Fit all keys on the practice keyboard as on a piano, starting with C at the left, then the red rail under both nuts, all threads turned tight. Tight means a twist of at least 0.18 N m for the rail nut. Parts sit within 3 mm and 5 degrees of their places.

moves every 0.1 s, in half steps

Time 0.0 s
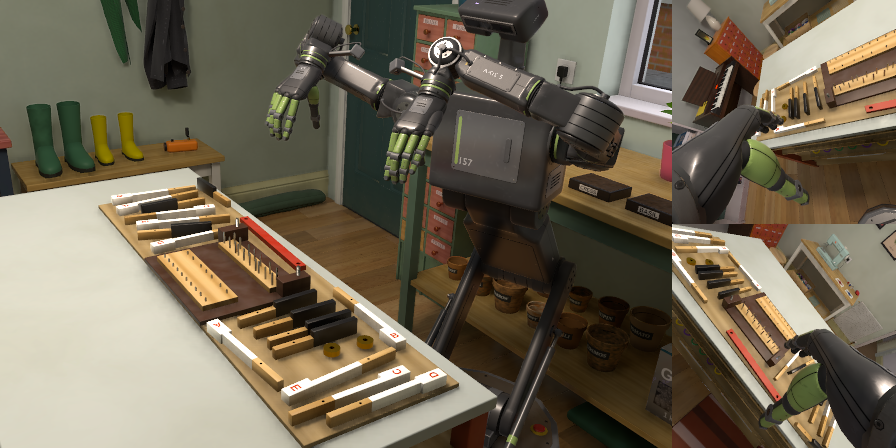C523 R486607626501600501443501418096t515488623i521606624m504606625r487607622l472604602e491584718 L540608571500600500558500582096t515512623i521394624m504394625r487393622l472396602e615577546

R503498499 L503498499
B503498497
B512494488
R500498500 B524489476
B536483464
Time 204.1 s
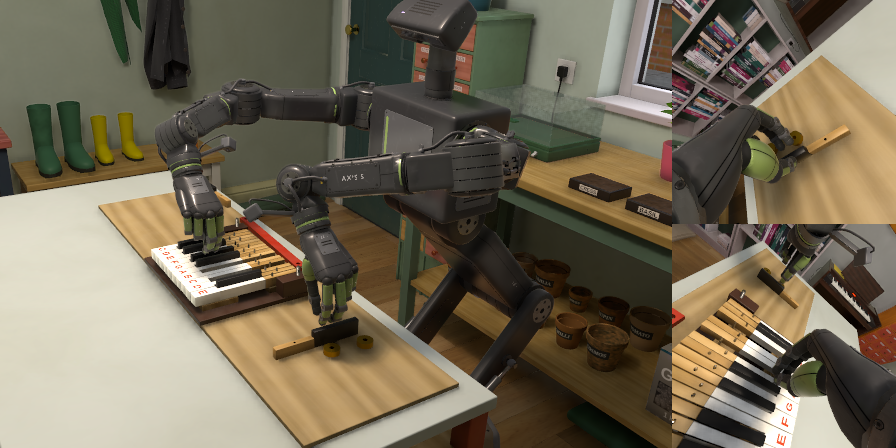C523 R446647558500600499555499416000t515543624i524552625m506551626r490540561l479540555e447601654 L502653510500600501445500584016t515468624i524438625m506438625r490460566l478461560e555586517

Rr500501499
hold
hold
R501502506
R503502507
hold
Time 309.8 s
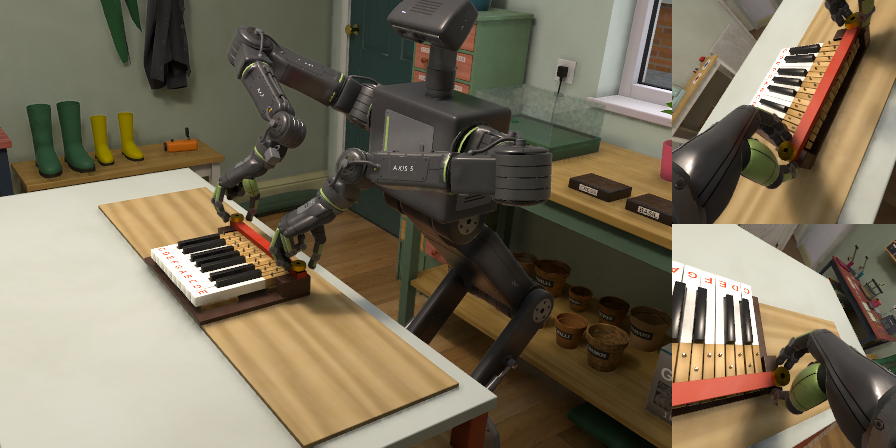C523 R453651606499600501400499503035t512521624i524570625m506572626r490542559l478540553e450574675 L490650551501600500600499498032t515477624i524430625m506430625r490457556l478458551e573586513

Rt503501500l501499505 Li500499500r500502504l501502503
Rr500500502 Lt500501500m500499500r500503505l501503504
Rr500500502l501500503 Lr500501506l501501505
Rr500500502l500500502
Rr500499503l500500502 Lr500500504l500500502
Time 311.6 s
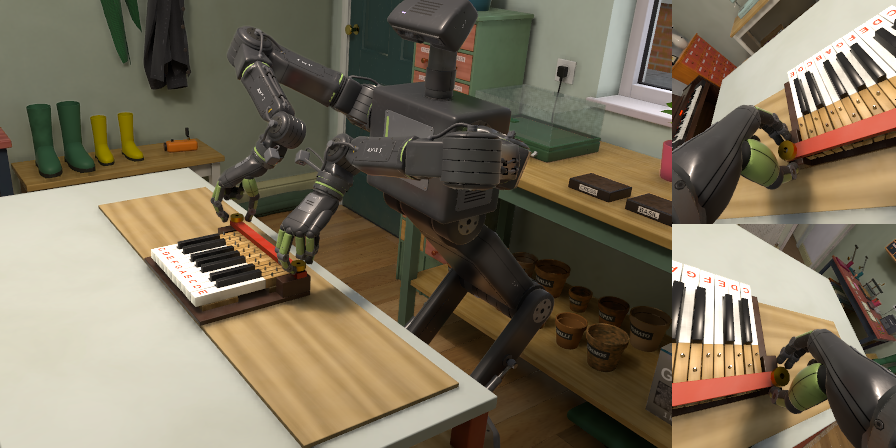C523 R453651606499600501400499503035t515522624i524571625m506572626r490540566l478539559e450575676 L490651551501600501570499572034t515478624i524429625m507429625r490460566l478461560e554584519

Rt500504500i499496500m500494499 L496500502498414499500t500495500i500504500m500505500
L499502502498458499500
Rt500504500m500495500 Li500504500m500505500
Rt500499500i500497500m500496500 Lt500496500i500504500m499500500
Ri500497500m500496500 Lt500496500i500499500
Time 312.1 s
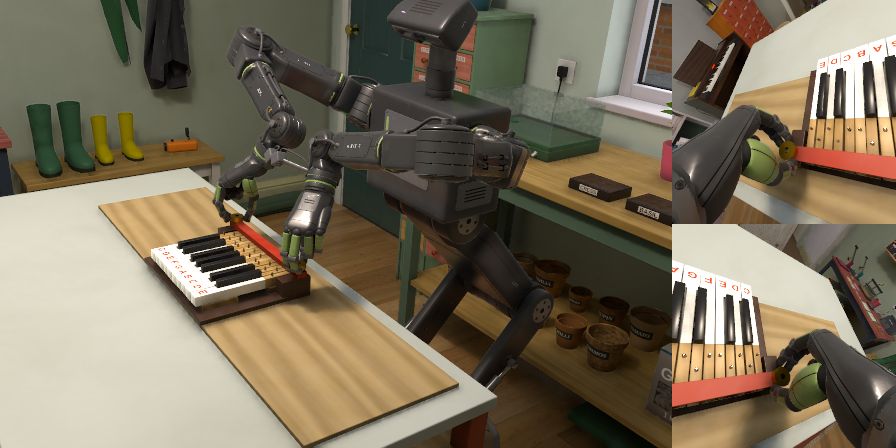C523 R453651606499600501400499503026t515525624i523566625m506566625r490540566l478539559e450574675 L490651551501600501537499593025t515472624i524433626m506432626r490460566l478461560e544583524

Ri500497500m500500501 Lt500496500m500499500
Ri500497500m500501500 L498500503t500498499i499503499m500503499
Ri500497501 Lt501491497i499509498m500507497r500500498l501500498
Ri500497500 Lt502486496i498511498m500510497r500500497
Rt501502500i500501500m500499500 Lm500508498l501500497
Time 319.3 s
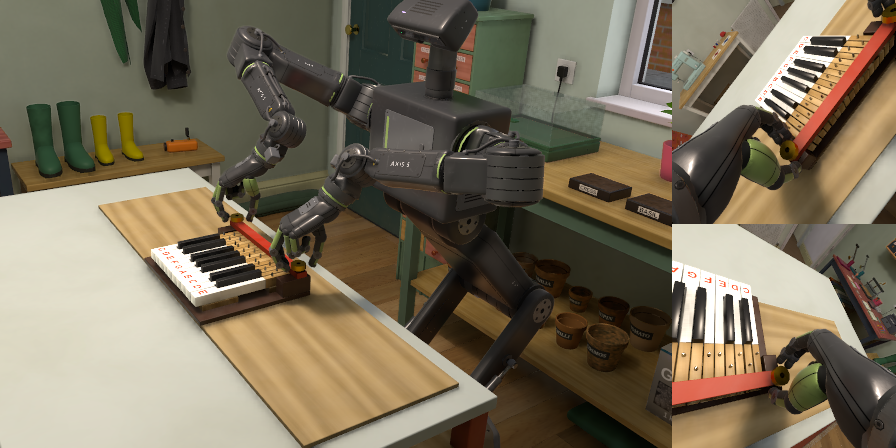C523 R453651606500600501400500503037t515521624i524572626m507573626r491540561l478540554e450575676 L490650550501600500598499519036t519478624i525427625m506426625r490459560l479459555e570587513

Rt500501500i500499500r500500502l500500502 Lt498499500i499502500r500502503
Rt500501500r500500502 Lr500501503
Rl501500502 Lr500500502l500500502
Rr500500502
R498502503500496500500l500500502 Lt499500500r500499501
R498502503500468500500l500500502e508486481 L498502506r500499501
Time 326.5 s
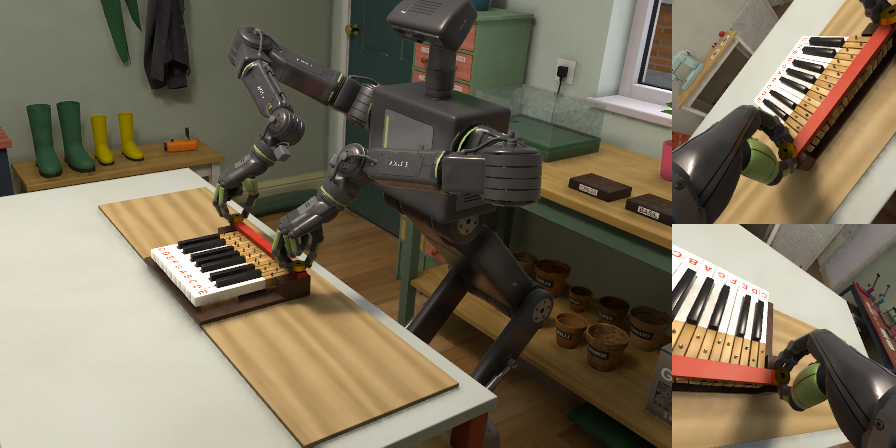C523 R453651606499600501402499481017t505531622i524562625m506565625r490543556l478542551e449575682 L490651551501600500598499519020t515470624i524436625m506434625r490458556l478459551e569587513

Lr500498499
Rt514519495i498491497m499489496 Lt501487496i499506498m500506498r500499500
Rt502503500i499498500m500498500 Lt500498500i500501500m500501500r500501500
Rt499498500i500501500m500502500 Lt500502500i501499500m500498500
Rt500497500i500503500m501504500 Lt500503500i500497500m500496500r500501500
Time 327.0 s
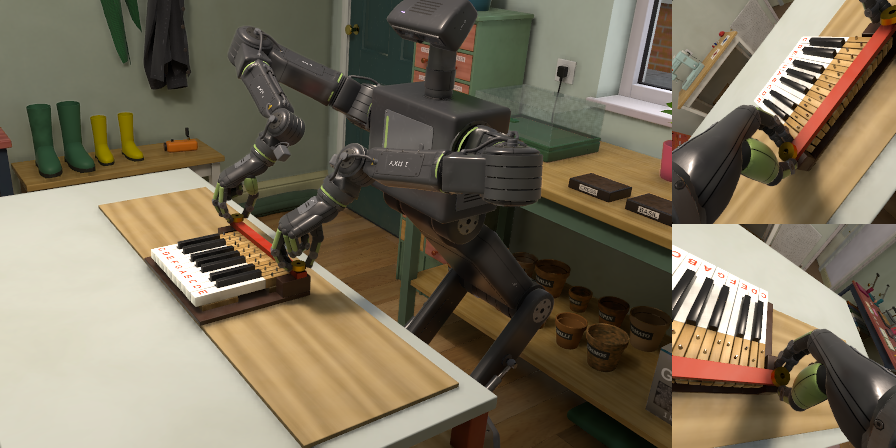C523 R453651606499600501402499481021t504529623i525563625m506567626r490543556l478542551e449575682 L490650551501600500598499519024t515472624i524434625m506432625r490459556l478458551e570587513

Rt503492500i500508500m500507500r500499501l500499501 Lt500506500i500494500m500494500r500501502l500501501
Rt508492501i499509500m500507500r500499502 Lt500506500i499494500r500500504l500501504
Rt508495501i499506500m500502500r500498506l501498505 Lt500504500m500499500r500499505l500501503
Rt506499501i499502500r500499504l501499504 Li500499500r500501506l501501505
R497494505t504501501 L498492503l500500503
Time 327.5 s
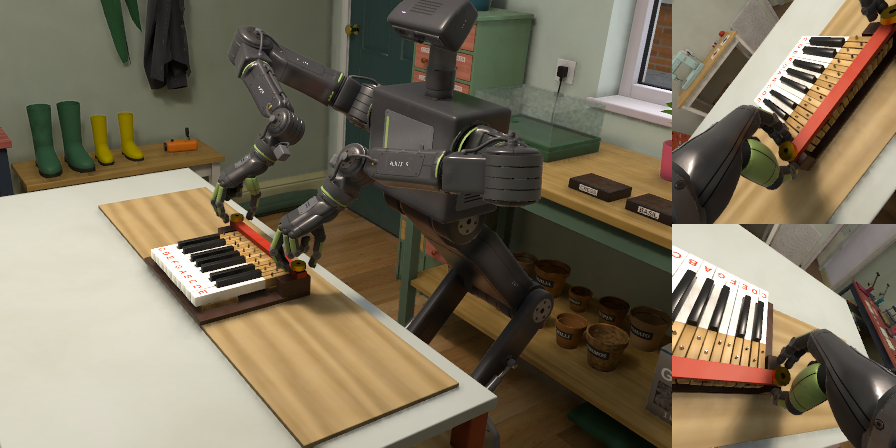C523 R453651606499600501402499481036t512521624i524572625m506572625r490541561l479540555e449575681 L490650551501600500598499519035t515478624i524428625m506428625r490459562l478460555e569587513

R497468505r500498503l501499503 L498468503r500501503l500500503
R497436508r500498503 L501436503r500500502
R499404516500498500500r500499503e529442493 L511402502500496500500r500500502l500500502e572470501
R503394531500494500500t501492500i500507500m500507500r500500502l500500502e533440513 L527392499500492500500t500508500i500492500m500493500e587468501
R508414559500486500500e530458538 L553412497500486500500
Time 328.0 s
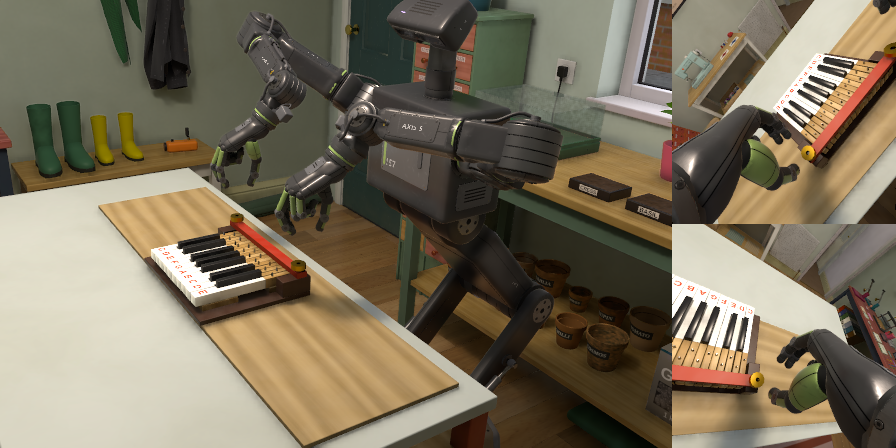C523 R454630610499600501402499478042t515519625i524576625m506576626r490539565l479539559e454568691 L494629550501600500597499523042t515482624i524424625m506424625r490460566l478460559e575578515

R509448572500482500500i500506500m500506500r500501501 L567448495500484500500m500494500l501501501
R506478565500484500500r500501501 L558478493500484500500
R503496546501488498500t500499500 L538496494499488497500
R497504522 L514504497
hold
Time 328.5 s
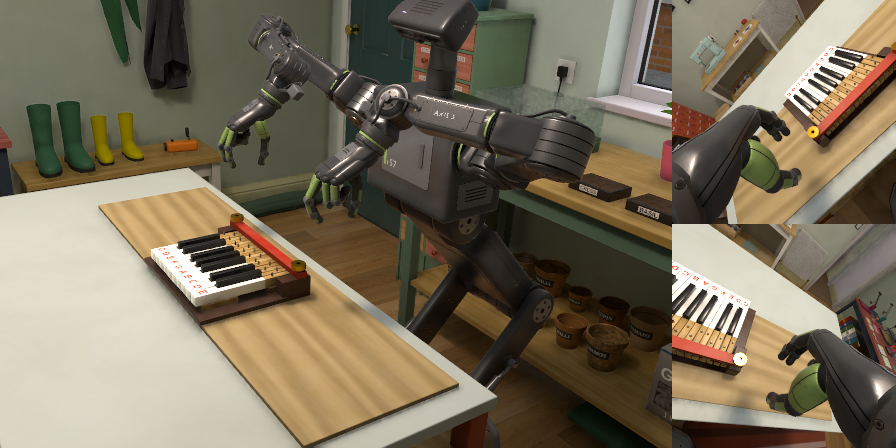C523 R457625622500600500405500467050t515514625i524579625m506579626r490540566l479539559e458572710 L506624549501600500594499533050t515486624i524421625m506421625r490460566l479461560e586576515

hold
R494502501
hold
hold
hold
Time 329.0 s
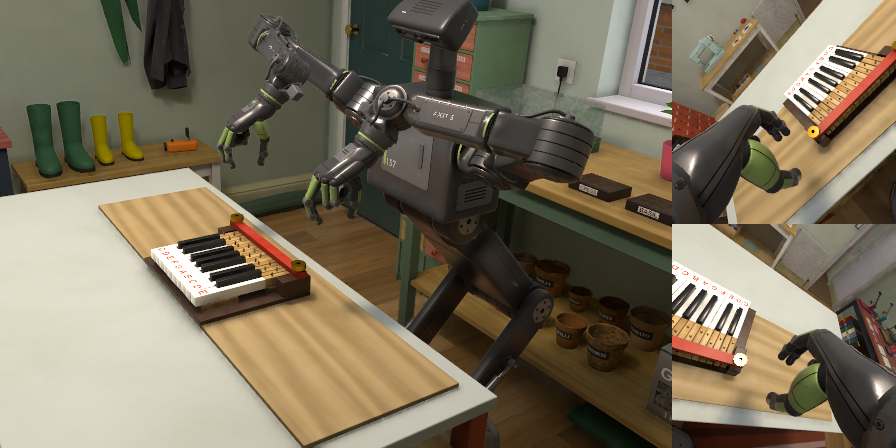C523 R457625621500600501405500467050t515514625i524579625m506579626r490540566l479539559e458572709 L506624548501600500594499533050t515486624i524421625m506421625r490460566l479461560e586576515

hold
hold
hold
hold
hold
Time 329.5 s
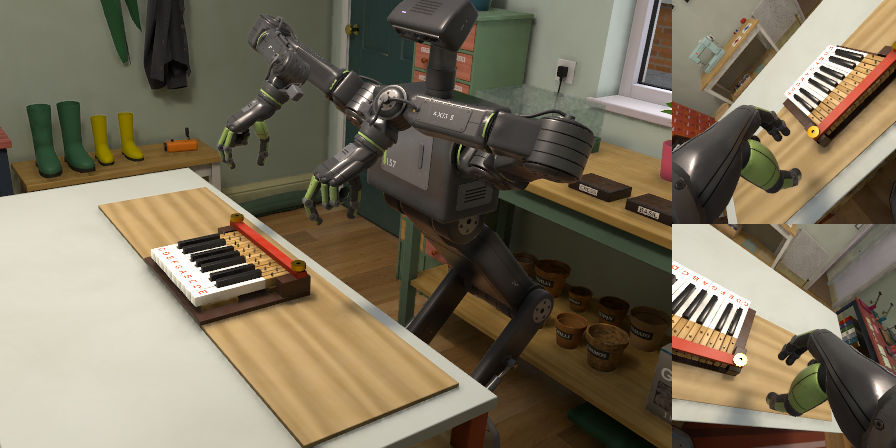C523 R457625621500600501405500467050t515514625i524579625m506579626r490540566l479539559e458572709 L506624548501600500594499533050t515486624i524421625m506421625r490460566l479461560e586576515

done
